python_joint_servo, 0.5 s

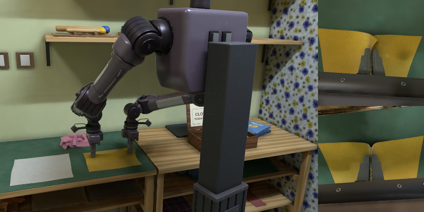R joints 26 -2 -41 55 -44 -68 6, 467 27 34, 4 2 -100, -97 25 -3, 3. L joints 31 22 -39 58 -61 -51 -20, 515 204 35, 5 0 -100, 97 -26 4, 2. Torso joints 915. Base. Camera -737 751 662, 77 -57 -27, -59 -81 4
right.servo_j([0.455, -0.037, -0.717, 0.962, -0.762, -1.190, 0.097])
right.gripper.move(0.003)
left.servo_j([0.542, 0.393, -0.676, 1.006, -1.073, -0.886, -0.357])
left.gripper.move(0.002)
torso.move(0.915)
base.move(0.000, 0.000, 0.000)

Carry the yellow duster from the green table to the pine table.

right.servo_j([0.338, 0.114, -0.511, 1.358, -0.984, -1.287, 0.154])
right.gripper.move(0.000)
left.servo_j([0.548, 0.357, -0.639, 1.237, -1.159, -0.987, -0.175])
left.gripper.move(0.005)
